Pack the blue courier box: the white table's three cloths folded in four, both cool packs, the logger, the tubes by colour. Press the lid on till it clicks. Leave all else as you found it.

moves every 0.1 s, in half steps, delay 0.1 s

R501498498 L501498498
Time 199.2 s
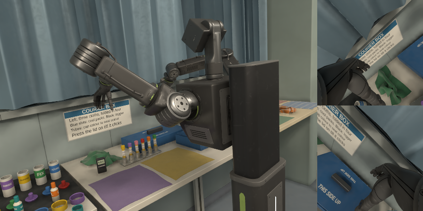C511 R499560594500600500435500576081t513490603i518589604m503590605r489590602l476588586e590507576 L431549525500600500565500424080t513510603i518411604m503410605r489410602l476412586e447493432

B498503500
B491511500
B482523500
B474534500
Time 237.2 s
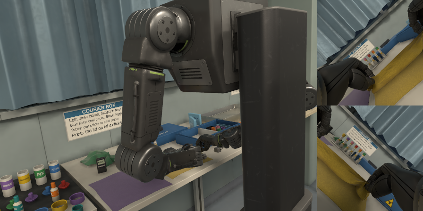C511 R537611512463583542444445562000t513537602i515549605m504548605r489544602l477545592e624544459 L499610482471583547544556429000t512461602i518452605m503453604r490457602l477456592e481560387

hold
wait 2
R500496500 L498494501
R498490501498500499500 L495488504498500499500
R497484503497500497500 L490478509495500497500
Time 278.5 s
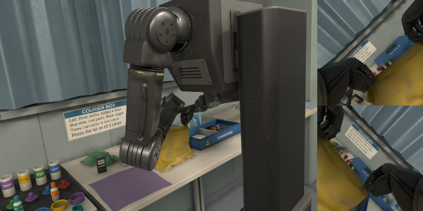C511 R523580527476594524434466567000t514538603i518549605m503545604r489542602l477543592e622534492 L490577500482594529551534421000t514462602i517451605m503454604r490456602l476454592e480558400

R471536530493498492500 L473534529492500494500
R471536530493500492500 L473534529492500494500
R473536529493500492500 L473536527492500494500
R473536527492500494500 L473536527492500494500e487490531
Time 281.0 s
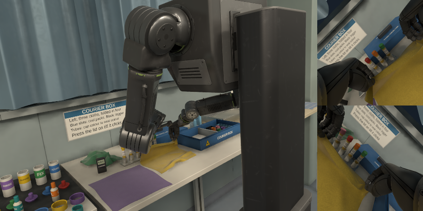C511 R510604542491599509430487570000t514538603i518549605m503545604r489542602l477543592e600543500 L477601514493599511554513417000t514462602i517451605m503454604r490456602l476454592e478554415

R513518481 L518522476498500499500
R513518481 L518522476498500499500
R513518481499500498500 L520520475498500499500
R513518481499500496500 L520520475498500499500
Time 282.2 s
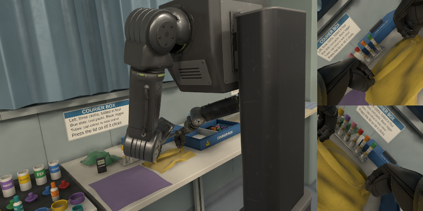C511 R517612534494600506430492571000t514538603i518548605m503545604r489542602l477543592e604544496 L486611503496600507554509416000t514462602i517451605m503454604r490456602l476454592e482557407

R510508484498500499500 L514512479498500499500
R509506489 L512508484
hold
L502502493
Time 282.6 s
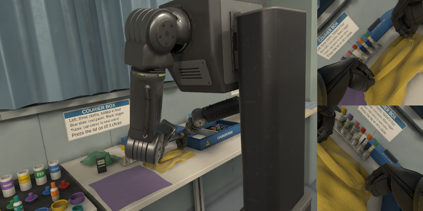C511 R518613532495600505430493571000t514538603i518548605m503545604r489542602l477543592e605544495 L488612501496600506554507416000t514462602i517451605m503454604r490456602l476454592e483558405

L501500496
hold
R499498496
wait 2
R501498496 L501498496
R503496495499500498500 L503498495499500498500
R506496492 L505498490
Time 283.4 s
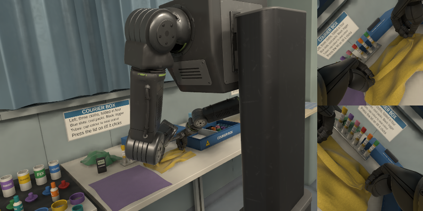C511 R518613532495600505430493571000t514538603i518548605m503545604r489542602l477543592e605544495 L488612500496600506554507416000t514462602i517451605m503454604r490456602l476454592e483558405

R509494487 L507498488498500499500
R510492484499500498500 L508498485498500499500
R509492483497500497500 L510498484498500499500
R510492484 L510498486497500497500
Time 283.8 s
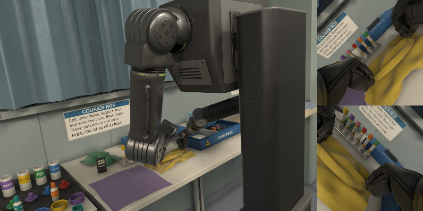C511 R520612530496600504430494571000t514538603i518548605m503545604r489542602l477543592e607543495 L490612499497600505554506416000t514462602i517451605m503454604r490456602l476454592e484559404

R510492484497500497500 L510498486
R508494485 L507498489498500499500
L505498490498500499500
R504496493
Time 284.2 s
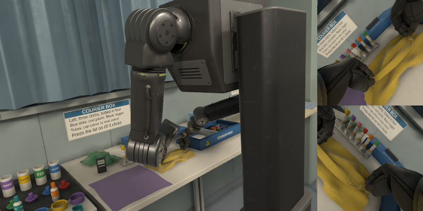C511 R521612528497600503430496571000t514538603i518548605m503545604r489542602l477543592e608543495 L491612497498600503554504416000t514462602i517451605m503454604r490456602l476454592e484559403

hold
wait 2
R501498496 L501498496
R502498493t500507497i499492497m501499500r500502500l500502500 L503498495t501491496
R504498493t499498500i499498499m500503501r500506500l499506500 L506498492t500495498i500506498m501501499r500498500l500499500
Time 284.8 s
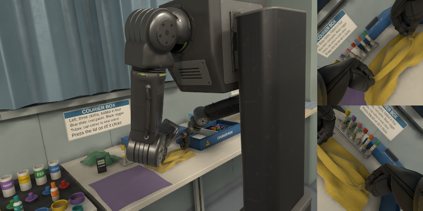C511 R521611528498600503430496571000t514538603i518548605m503545604r489542602l477543592e609542495 L491612497499600503554503416000t514462602i517451605m503454604r490456602l476454592e484559403

R506498492t499492502i500501500m500505501r500507500l500507500 L505498490t499504501i500501499m500497500r500495500l500495500
R506498492t499488502i500504500m500508501r500510500l500507500 L507498489t499512502i500497500m500494501r500492500l501493500
R507498489t499492501i500503500m500504500r500505500l500505500 L505498490t499512503i500498501l500494500
R507500489t500492500i500506500m500506500r500507500l500506500 L505500490t499512502i500494501m500493501r500492500l500493500
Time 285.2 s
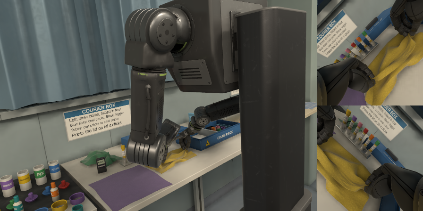C511 R522611527497600503430496571010t513529604i518551605m503551605r489551602l477551592e610542494 L492612496499600503554503416006t513469603i517449605m503450605r490450602l477449592e485559402

R505500490t500498500i500502500m500501500r500502500l500504500 L505500490t500505501i500497500m500497500r500496500
R505498490t500494500i500506500m500506500r500506500l501507500 L505498490t500506500i500494500m500494500r500494500l500493500
R505496490t500497500i500502500m500502500r500502500l500504500 L505498490t500502500i500498500m500499500r500499500l500498500
R506496492t500493500i500506500m500506500r500506500l500507500 L505496490t500506500i500494500m500494500r500494500l500494500
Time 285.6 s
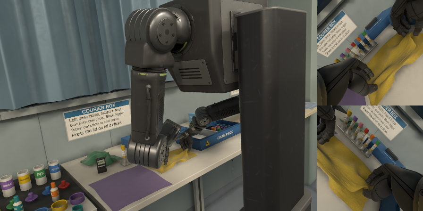C511 R523611525498600503430496571020t513523604i518556605m503556605r489556602l477558592e611542494 L493612494499600503554503416021t513478605i518443605m503443605r490443602l477441592e485559401

R506496492t500498500i500502500m500502500r500502500l500502500 L505496490t500502500i500498500m500498500r500498500l500498500
R504490493t500494500i500507500m500507500r500507500l500506499 L505488490t500507500i500494500m500493500r500493500l500494500
R504482493t500498500i500502500m500502500r500502500l500502499 L504482493t500502500i500499500m500498500r500498500l500498500
R504476493t500494500i500506500m500505500r500505500l500505500 L504478493t500506500i500495500m500495500r500495500l501495500
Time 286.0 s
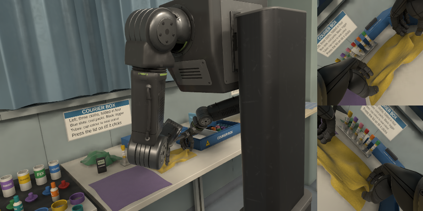C511 R524610525497600503430496571031t512518604i518561605m503562605r489562602l477564592e612541494 L494611493498600503554503416031t512483605i518439605m503438605r490438602l476437592e485560400

R504476493l500504500 L503476495
R503482495i500503500m500503500r500503500 Ll500497500
hold
L501496496
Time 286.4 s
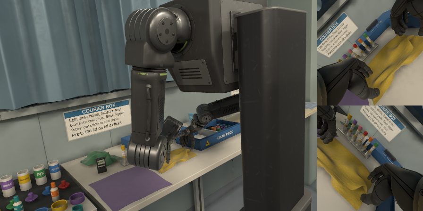C511 R525607524498600503430496571040t512513604i518566605m503565605r489565602l477568592e613540494 L494608493499600503554503416039t512487605i518435605m503435605r490434602l477433592e485560399

hold
hold
hold
R499496498500496500500 L496494495501500502500
R498492499500490500500i500501500m500501500r500501500 L491490490503500503500r500499500e487498491
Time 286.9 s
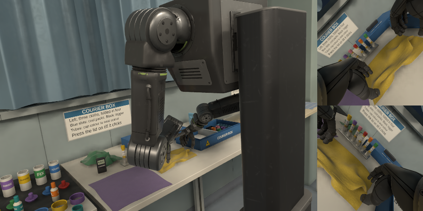C511 R525607524498600503429496571040t512513604i518566605m503565605r489566602l477568592e613540494 L494608493498600503554503416040t512487605i518435605m503435605r490434602l477433592e485560399

R493488498500480500500 L480484483506500505500
R491484497500470500500t500499500l500501500 L472480475507500504500i500499500m500499500l500499500
R489482497500464500500 L465476469508500506500
R486480496500460500500i500501500m500501500r500501500 L462474466508500506500
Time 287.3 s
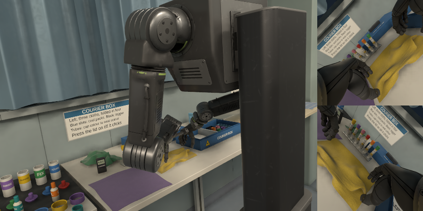C511 R523605524497600502421496561041t512512604i518566605m503566605r489567602l477569592e613537498 L491605490496600506554507416040t512487605i518434605m503434605r490434602l477432592e482560395

R484482496498458501500 L460474464508500506500
R484484495498456501500t500499500l500501500 L458476465508500506500t500501500
R484488495498456501500 L458476465
R483490493500456500500i500501500m500501500r500501500 L456478465506500505500i500499500r500499500
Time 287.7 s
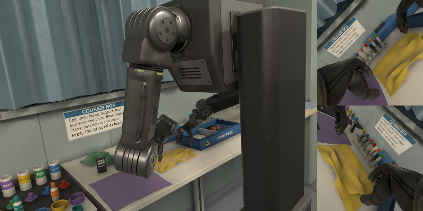C511 R521603523497600501409497541043t512512604i518567605m503567605r489567602l476569592e612531505 L484601485493599510554512417041t512488605i518434605m503434605r490434602l477432592e478559388

R481492493500456500500 L455480463
R481496491500458500500t500499500l500501500 L455482463m500499500l500499500e462488464
R478498490500458500500 L455484463e462486466
R478500488500458500500i500501500m500501500r500501500 L456484465500498500500t500501500r500499500e463484467
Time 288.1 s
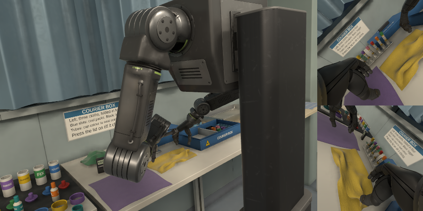C511 R518602522497600500402497519044t512511604i518568605m503568605r489568602l476570592e609527511 L477598480492599512553514417042t512488605i518433605m503433605r490433602l476431592e472557382

R474502485499456498500 L456486465
R472502483499456498500t500499500l501501500 L457486467i500499500m500499500l500499500
R469504482499456498500 L457488467500498500500
R469506482500456500500i500501500m500501500r500501500e450488528 L457486467500496500500t500501500i500499500r500499500
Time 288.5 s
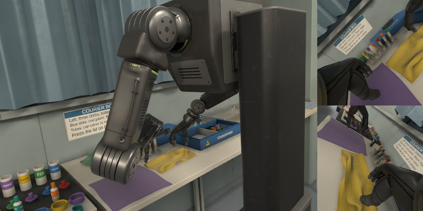C511 R514603520498600500400498496046t512510604i518569605m503569605r489569602l477571592e603524516 L471596475492599512554514417044t512489605i518433605m503432605r490432602l476430592e467555377

R469508480500456500500 L454488466
R469510480500456500500t500499500 L454488466i500499500m500499500
R469512480499456498500 L452490465500498500500
R469514480501456498500 L452492465500498500500
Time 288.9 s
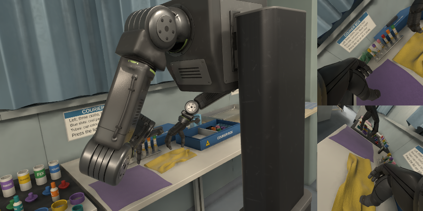C511 R509605518498600499404498472047t512510604i518569605m503569605r489570602l477571592e595524519 L464594470492599511556514418045t512489605i518432605m503431605r490431602l476430592e463552371

R471516482501456498500 L448494461
R473518481502458499500 L447496462
R476530484500458500500 L445496463e464468465
R481540485500462500500 L445498463e465466467
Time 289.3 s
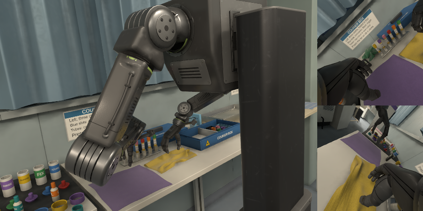C511 R505608515500600499413499451047t512509604i518569605m503570605r489570602l477571592e587527519 L455594464492599511556514418045t512489605i518432605m503431605r490431602l476430592e458547366

R484544490500468500500 L453498468e468470472
R489538491500476500500 L461498474e477476478
R494526494500484500500 L476498484e486486488
Le492492494
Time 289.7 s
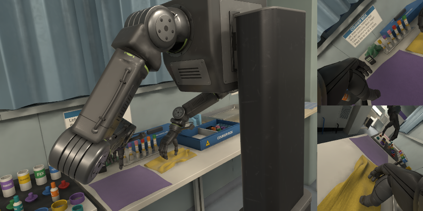C511 R502614514500600499421499438047t512509604i518569605m503570605r489570602l477571592e580532516 L448594460492599511556514418045t512489605i518432605m503431605r490431602l476430592e454543361

hold
hold
L501500498
hold
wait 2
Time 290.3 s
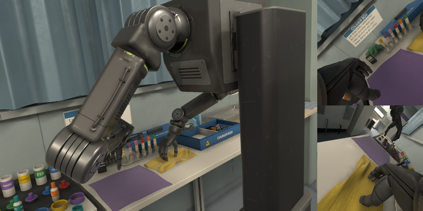C511 R502615514500600499422499437047t512509604i518569605m503570605r489570602l477571592e579532516 L448594460492599511556514418045t512489605i518432605m503431605r490431602l476430592e454543361

R502498499
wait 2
R502500499
R502504499
R502506499
R502506499
R502506499
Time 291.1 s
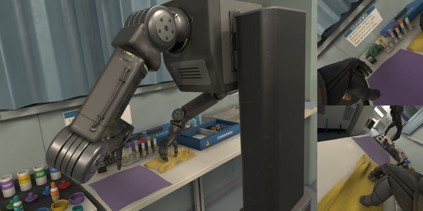C511 R502616514500600499422499437047t512509604i518569605m503570605r489570602l477571592e579533516 L448594460492599511556514418045t512489605i518432605m503431605r490431602l476430592e454543361

R502508499
R501508498
R501508498
L502500499
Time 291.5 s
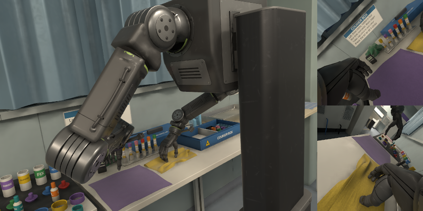C511 R502616514500600499422499437048t512509604i518569605m503569605r489570602l477571592e579533515 L448594460492599511556514418045t512489605i518432605m503431605r490431602l476430592e454543361

R502508499t501500500 L502500499
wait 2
Rt501501501
Ri499501500m500502501
hold
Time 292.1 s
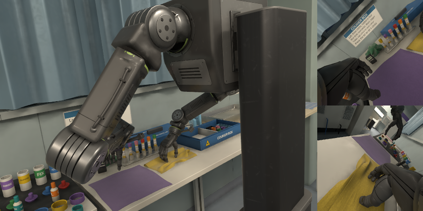C511 R502616514500600499422500437048t513508605i518569605m503569605r489570602l477571592e578533515 L448594459492599511556514418045t512489605i518432605m503431605r490431602l476430592e454543361

hold
Rt500502500
hold
R504506499
Ri501500500
R504504499500500500500
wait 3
R501506498
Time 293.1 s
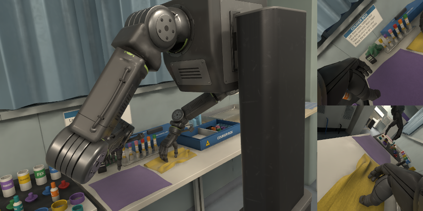C511 R502616514500600500422500437048t513509604i518570605m503569605r489570602l477571592e579533515 L448594459492599511556514418045t512489605i518432605m503431605r490431602l476430592e454543361

Rt500501499
R501504498
hold
Ri499500500
hold
Rt500501501m501502501
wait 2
Rt500504500i500498500m500499500r500495500l500495500
R504506499t500512499i500494500m499497500r500494500l500494500
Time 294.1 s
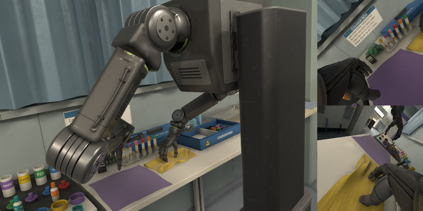C511 R502616514500600499422500437047t513510605i517569605m504569605r489568602l477570592e579533515 L448594459492599511556514418045t512489605i518432605m503431605r490431602l476430592e454543361

Rt501520497i500490499m500495499
Rt501521496i500489499m500493499r500497500l500497500
Rt501515496i500490498m500493499r500495500l500495500
Rt500504499i500494499m500494500r500493500l500494500
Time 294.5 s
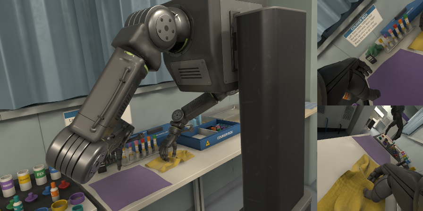C511 R502617514500600499422499437017t514531601i517558604m504562604r489562602l477564592e579533515 L448594459492599511556514418045t512489605i518432605m503431605r490431602l476430592e454543361

R504504499t500497501i500498500r500494500l500494500
R504506499t500494502i500501501r500495500l500495500
Rt500495502m500499501
Rt499495502l500498500
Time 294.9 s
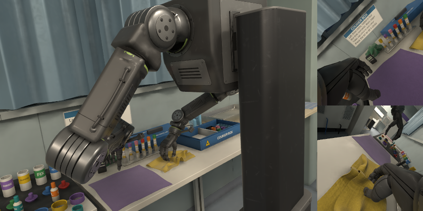C511 R502617514500600499422499437017t513527603i517556604m504559604r489555602l477557592e579533515 L448594459492599511556514418045t512489605i518432605m503431605r490431602l476430592e454543361

R504506499501500498500r500499500
R504508501t499496501i501502501r500499500l500499500
Rt500495501
R504508501t500493501i500504501m500502501r500503500l500503500
Rt500491501i500506501m500504501r500508500l500507500
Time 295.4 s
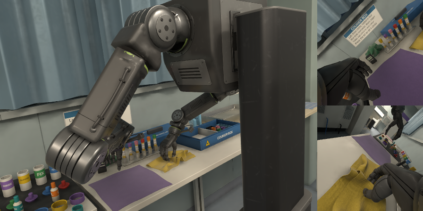C511 R502617514500600500422500437019t513525603i518556604m504558604r489554602l477556592e578533515 L448594459492599511556514418045t512489605i518432605m503431605r490431602l476430592e454543361

R504506499t499491501i500507501r500508500l500508500
R504506499t500492501i500507501m500504501
Rt500493501i500507501m500504501
Rt500494501i500506501
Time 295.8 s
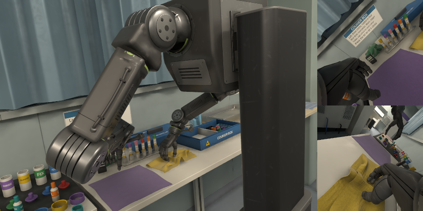C511 R502617514500600500422500437029t513519604i517560605m504561605r489562602l477564592e578533515 L448594459492599511556514418045t512489605i518432605m503431605r490431602l476430592e454543361

Rt500494501i501506501m499504501
R504506499t500503500i500500501m500501500r500495500l500495500
Rt501512498i500494499m500497500r500494500l500494500
Rt502520495i500490498m500495499
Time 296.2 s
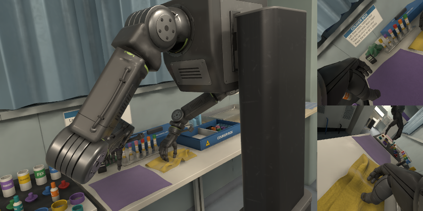C511 R502616514500600500422500437029t513520604i517561605m503562605r489559602l477560592e578533515 L448594459492599511556514418045t512489605i518432605m503431605r490431602l476430592e454543361

Rt502520495i500489498m500494499
Ri500492498m500495499r500498500l500498500
Ri500495499m500496500r500497500l500497500
Rt500501500i500496500r500496500l500496500
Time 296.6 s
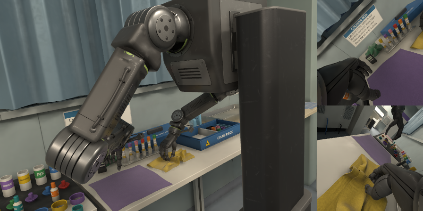C511 R502617514500600499422500437006t514536600i518553603m503556603r489555602l477557592e578533515 L448594459492599511556514418045t512489605i518432605m503431605r490431602l476430592e454543361

R504506501t499498501i500498500m500499501r500496500l500496500
Rt499496502i500499501
Rt499495502i500500501r500498500l500498500
hold
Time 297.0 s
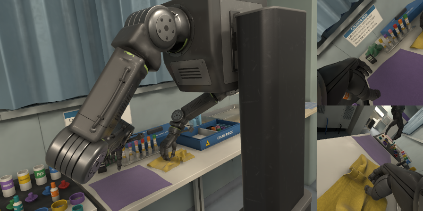C511 R502617514500600499422500437008t513532602i518552604m503555604r489551602l477553592e578533515 L448594459492599511556514418045t512489605i518432605m503431605r490431602l476430592e454543361

Rt500495502i500502501m500500501r500501500l500501500
Rt500495502m500502501
Rt500503499i500498500m500499500r500499500l500499500
Rt501512496i500494498m500497499r500497500l500498500
R504506501t501513495i500493498
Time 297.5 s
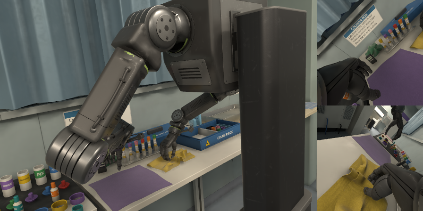C511 R502617514500600499422500437007t513532602i518550604m503553604r489550602l476552592e578533515 L448594459492599511556514418045t512489605i518432605m503431605r490431602l476430592e454543361

Rt501513495i499493498m500497499l500499500
Rt502513495i499492498l500499500
R506506498m500497499
Ri500491497r500499500l501499500
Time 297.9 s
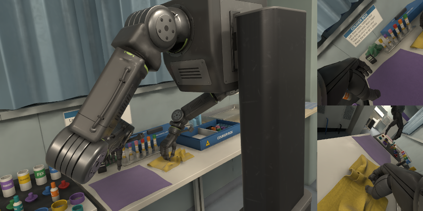C511 R502617514500600499422500437003t512535602i517550605m503552604r489549602l477551592e578533515 L448594459492599511556514418045t512489605i518432605m503431605r490431602l476430592e454543361

R504508499t503512495m500496500l501498500
hold
R504506499t503513495i499491497m500496499r500499500l500499500
Ri499490497
Rr500499500l500499500
Rt503514494r500499500
Rm500496499
Rr500499500
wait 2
R504500501r501499500
R504490501
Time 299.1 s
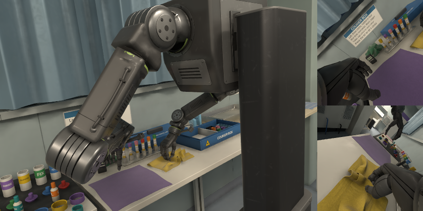C511 R502617514500600499422500437002t512535602i517550605m503551605r489547603l477548592e578533515 L448594459492599511556514418045t512489605i518432605m503431605r490431602l476430592e454543361

R504472499i500489496
R502456499m501496498l500499500
R502440499t502514494r500499499
R502432501
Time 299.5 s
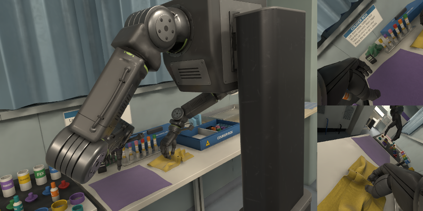C511 R502613514501600500422500437001t513536602i518549605m504550604r490547603l477548592e581530517 L448594460492599511556514418045t512489605i518432605m503431605r490431602l476430592e454543361

R502426501
R501424504
R501424504
R502426506
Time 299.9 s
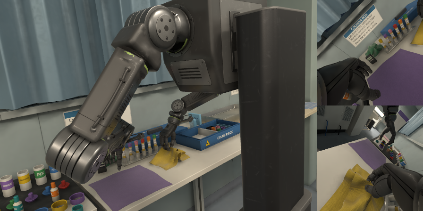C511 R502601515501600500422500437001t513536602i519549605m504550604r490546602l477547592e585525521 L448594460492599511556514418045t512489605i518432605m503431605r490431602l476430592e454543361

R504428507e517464520
R505430509e516464518
R505434511e513466517
R506438513
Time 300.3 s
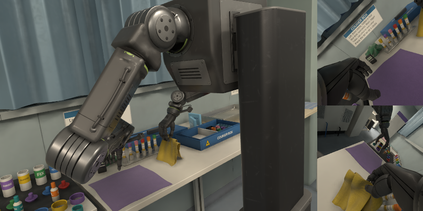C511 R503590516501600500422500437001t513536602i519549605m504550604r490546602l477547592e588520523 L448594460492599511556514418045t512489605i518432605m503431605r490431602l476430592e454543361

R507444517
R513446521
R518450530
R524452537
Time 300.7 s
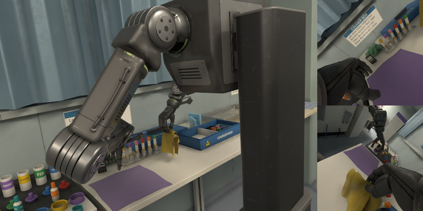C511 R504581519501600500422500437001t513536602i519549605m504550604r490546602l477547592e590516525 L448594460492599511556514418045t512489605i518432605m503431605r490431602l476430592e454543361

R529454546
R534456548
R535460554
R535466552
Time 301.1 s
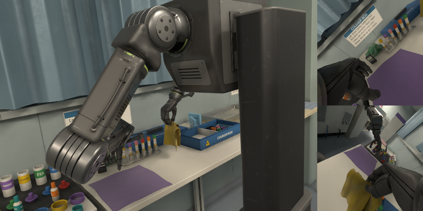C511 R508574526501600500422500437001t513536602i519549605m504550604r490546602l477547592e594512526 L448594460492599511556514418045t512489605i518432605m503431605r490431602l476430592e454543361

R530474545
R523480535
hold
R507492510
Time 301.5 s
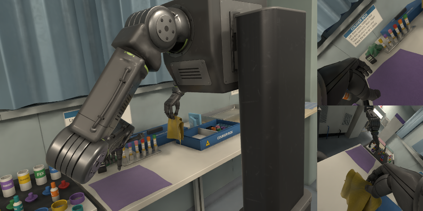C511 R513570533501600499422500437001t513536602i519549605m504550604r490546602l477547592e596510526 L448594460492599511556514418045t512489605i518432605m503431605r490431602l476430592e454543361

hold
R502498499
R501498498
hold
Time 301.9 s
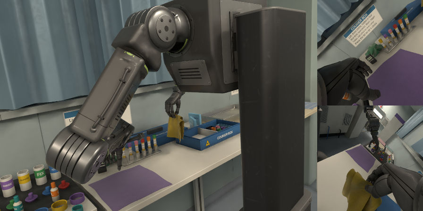C511 R513570534501600499422500437001t513536602i519549605m504550604r490546602l477547592e597510526 L448594460492599511556514418045t512489605i518432605m503431605r490431602l476430592e454543361

hold
hold
hold
R505498503
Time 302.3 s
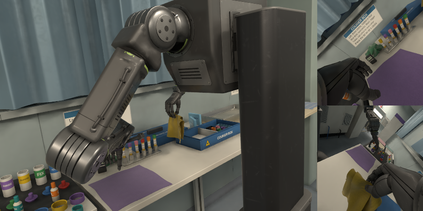C511 R513570534501600499422500437001t513536602i519549605m504550604r490546602l477547592e597510526 L448594460492599511556514418045t512489605i518432605m503431605r490431602l476430592e454543361

R511496509
R519492521
R528490529
R534490538501502502500
